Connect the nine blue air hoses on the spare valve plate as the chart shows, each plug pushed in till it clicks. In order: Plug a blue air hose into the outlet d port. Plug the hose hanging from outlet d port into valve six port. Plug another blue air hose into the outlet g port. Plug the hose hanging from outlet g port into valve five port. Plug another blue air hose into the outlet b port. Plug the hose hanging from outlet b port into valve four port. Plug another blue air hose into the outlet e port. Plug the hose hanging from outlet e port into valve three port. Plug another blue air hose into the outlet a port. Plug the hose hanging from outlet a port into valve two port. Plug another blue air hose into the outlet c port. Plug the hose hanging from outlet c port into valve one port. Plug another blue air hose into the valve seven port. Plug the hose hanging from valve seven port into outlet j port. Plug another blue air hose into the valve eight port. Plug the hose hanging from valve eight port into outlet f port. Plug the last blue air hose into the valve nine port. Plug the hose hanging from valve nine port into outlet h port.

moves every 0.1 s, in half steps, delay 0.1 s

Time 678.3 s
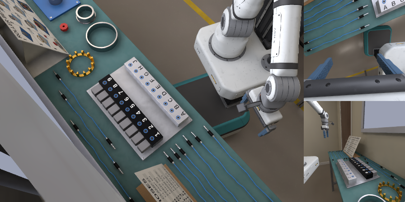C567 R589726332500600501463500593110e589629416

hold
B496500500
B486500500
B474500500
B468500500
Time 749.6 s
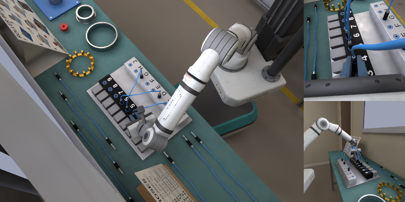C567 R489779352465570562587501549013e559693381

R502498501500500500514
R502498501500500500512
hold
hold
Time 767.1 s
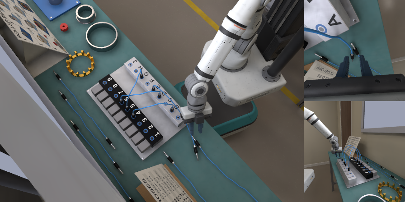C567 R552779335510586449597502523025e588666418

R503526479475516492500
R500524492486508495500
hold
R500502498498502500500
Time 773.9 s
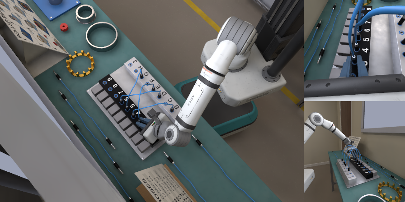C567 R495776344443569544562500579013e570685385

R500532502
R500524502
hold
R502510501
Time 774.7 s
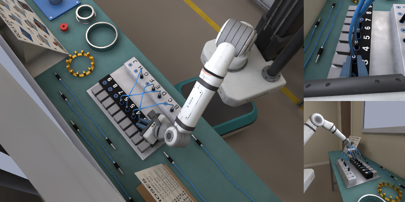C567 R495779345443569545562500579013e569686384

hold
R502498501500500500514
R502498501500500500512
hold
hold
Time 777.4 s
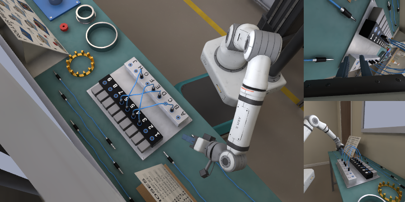C567 R543776328445566551423436500025e590686375

R567508481552442454500
R570510483550444454500
R568518485547448457500
R562526491542456463500
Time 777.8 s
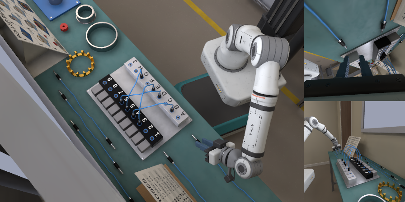C567 R556777324445565553418472449025e596688371

R533534500527472475500
R502534510512488489500
R489522513503496495500
hold
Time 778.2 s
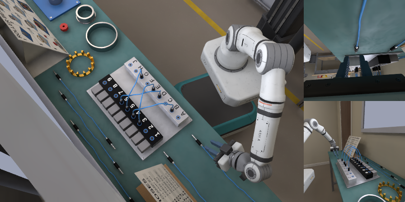C567 R564783324446564554429499429025e600691368

hold
hold
R490510500500508502500
R480522503500514502500
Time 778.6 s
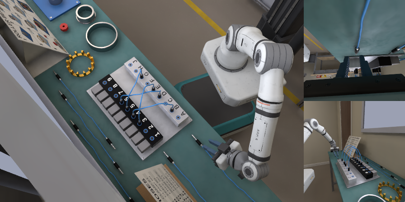C567 R563784325446565554430500429025e599691368

R471534509500514500500
R469536518498510500500
R476530520
R485520514500502500500
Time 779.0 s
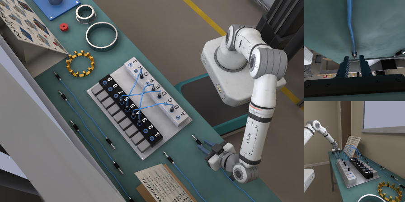C567 R558790327450564558424500435025e595694365

R494510508
hold
R499504502500500500476
hold
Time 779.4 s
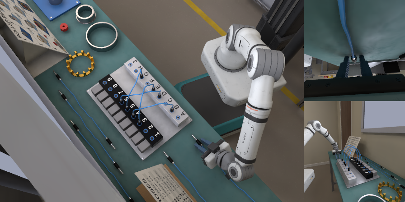C567 R556793328451564559423500436025e594695365

hold
hold
hold
hold
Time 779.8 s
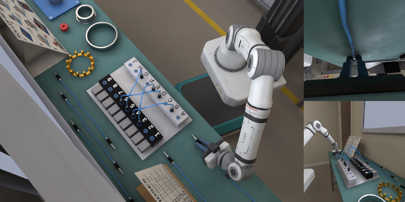C567 R556793329451564559423500436013e594695365

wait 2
R501484496498500500500
R502464493493502504500
R500440500475512515500
R494430510452524524500
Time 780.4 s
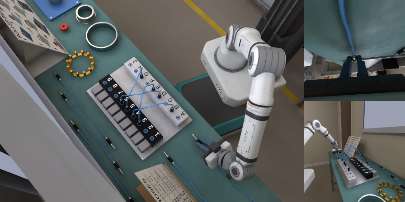C567 R556788328450565557422496437013e594693366

R487428516435534529500
R484430516427540529500
R482436519424542527500
R481440521423544523500
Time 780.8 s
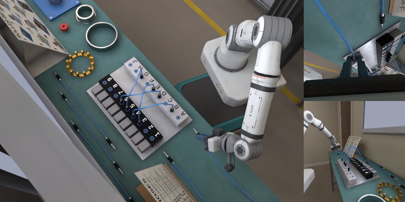C567 R554774331447577536415457469013e596679383

R478446526422546519500
R474452529421548514500
R468466535422548509500
R461480543420548503500
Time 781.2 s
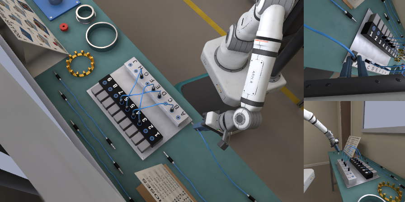C567 R549764336445583509421444526013e597668406

R456492548419548500500
R455496550420546495500
R455504550426544492500
R456512548436538491500
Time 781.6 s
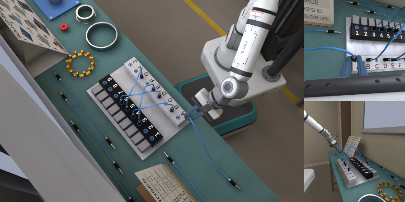C567 R540762346444581481438475575013e600663427

R471526532457524492500
R487534514478512495500
R499526502491506498500
hold
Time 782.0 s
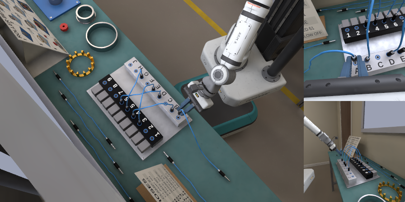C567 R535768352444577469450499587013e602663434

hold
hold
hold
hold
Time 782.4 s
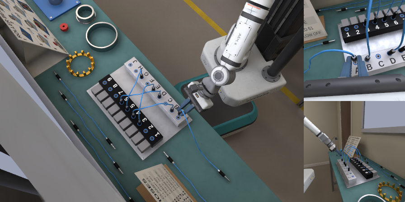C567 R535768352444576469451500587013e601663433

hold
hold
hold
hold
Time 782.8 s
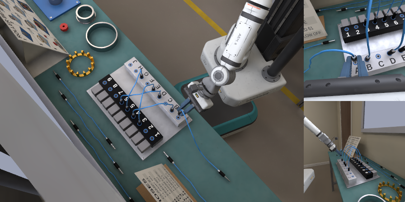C567 R535768352444576469451500587013e601663433

hold
hold
hold
R498508500
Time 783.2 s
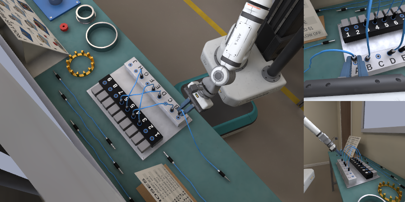C567 R535768352444576469451500587013e601663433

R498516500
R498518500
R500512500
R500510500
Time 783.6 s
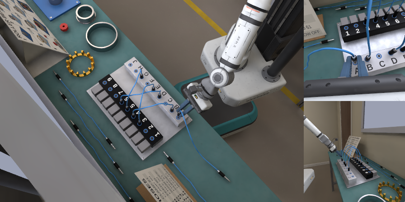C567 R535771352444576469451500587013e600663431

R500514500
R500516500
R500516500
R500510500
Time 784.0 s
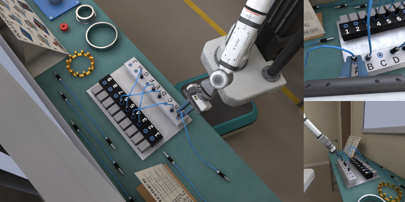C567 R535774352444577469451500587013e599663429

R500504500
hold
hold
R500510500
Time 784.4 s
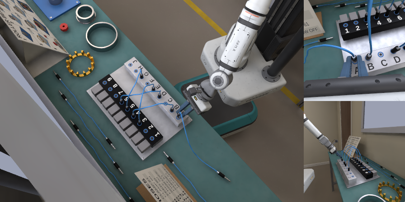C567 R535774352444576469451500587013e599663428

R500520502
R500528502
R500528502
R500530500
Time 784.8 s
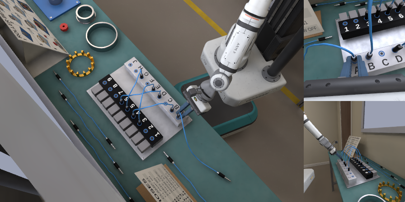C567 R535777352443576468451500587013e598664427

R500532500
R500524500
R500518500
R500508500
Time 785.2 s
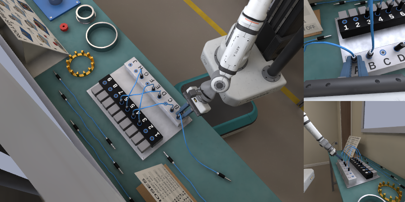C567 R535779352442575468451500587013e596664424

R500500502
hold
R500498502
hold
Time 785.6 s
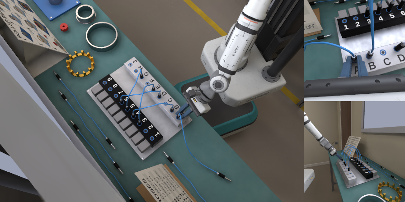C567 R535779352444576468451500587013e597664425

hold
R502498501500500500514
R502498501500500500512
hold
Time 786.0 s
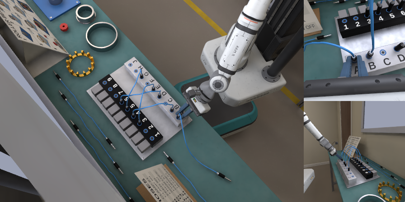C567 R535779352444576468451500587013e597664425

hold
R500500500
hold
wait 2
R510486506
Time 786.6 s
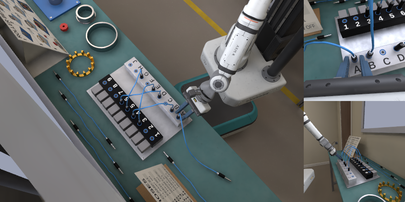C567 R535779352444576468451500587025e597664425

R525470510
R553452505
R580446490
R601450467
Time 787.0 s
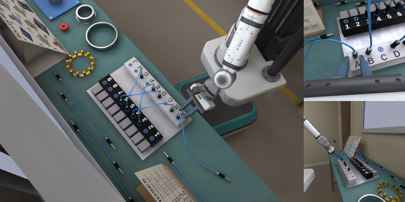C567 R541774353444576468451500587025e601663432

R606460447499502494500
R594476429496508474500
R577486421492518451500
R556496420490528435500
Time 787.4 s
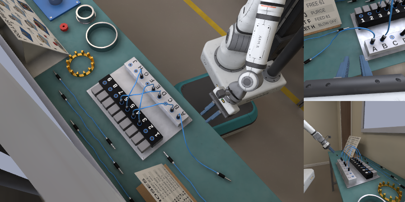C567 R560765344447579469454504588025e603663436

R542502419490534426500
R527510419489542424500
R517516419491546424500
R505524420496548425500
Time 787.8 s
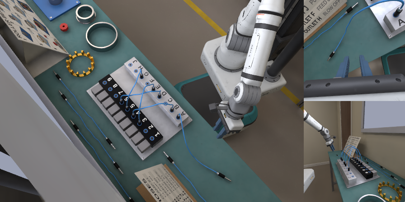C567 R570765328483594471484526595025e600664423

R495530423498548424500
R489538424499548422500
R486540427501544421500
R490544435504536425500
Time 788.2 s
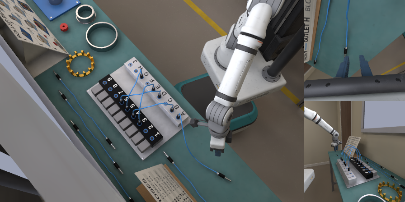C567 R570771312523592469531524592025e589670404

R496548443504528433500
R506548459503518456500
R513542476501508479500
R512526491
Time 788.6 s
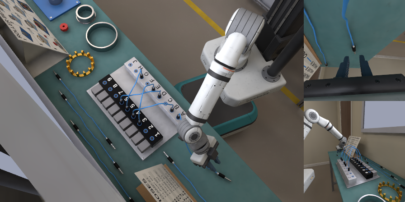C567 R569780300554576463555501583025e575681388

hold
hold
hold
R509514494500498500500
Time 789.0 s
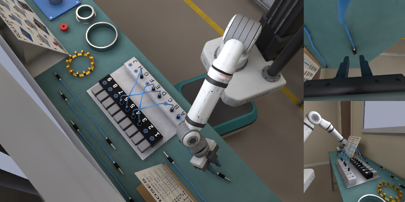C567 R571783299555574463556500583025e574683386

R518528489500494500500
R525540484
R527540483500496500500
R523534486
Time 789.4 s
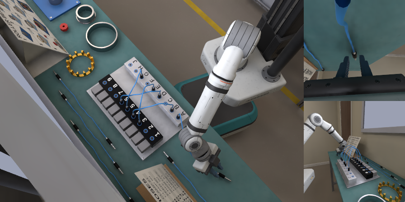C567 R575789297556574464554500584025e574685382

R516524490
R509512496
hold
hold
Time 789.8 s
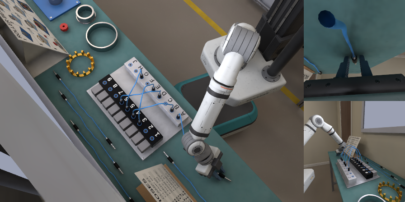C567 R577793295557574465553500585025e574688378

R504504499500500500476
hold
hold
hold
hold
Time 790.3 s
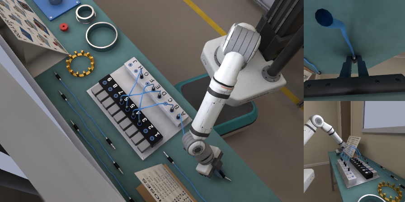C567 R577793295557574465553500585013e574688378

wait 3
R493486504
R480470511503502503500
R451454527514502513500
R424452544529504524500
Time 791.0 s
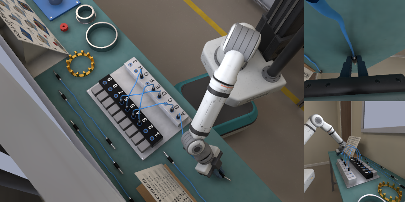C567 R576790296556575465553500585013e575686380

R397454557544508536500
R379456567555510548500
R370456572562512559500
R368456572564514566500
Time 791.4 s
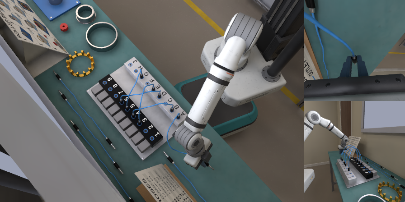C567 R557781307536592486558490581013e575682386

R370454572565516570500
R370454572563516571500
R368454572559514572500
R368454572554512569500
